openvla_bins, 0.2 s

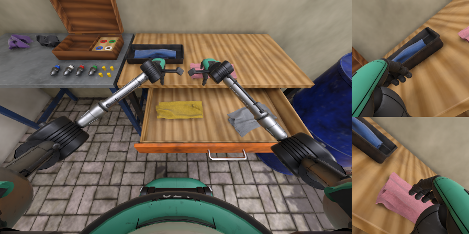R 147 -225 629, 1 19 98, -1 -98 19, 81, tips 15 -2 124, 21 95 126, 4 95 126, -12 95 122, -27 96 107. L -70 -227 629, 1 19 98, 0 98 -19, 81, tips 15 1 125, 21 -95 126, 4 -95 125, -13 -96 122, -27 -96 106. Base. Head 0 49. Camera 1256, 1 -54 -84

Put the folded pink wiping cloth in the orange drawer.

128 128 128 128 128 128 216 128 128 128 128 128 128 128 128 128 128 128 128 128 128 128 128 128 128 128 128 128 216 128 128 128 128 128 128 128 128 128 128 128 128 128 128 128 128 98 128 128 128
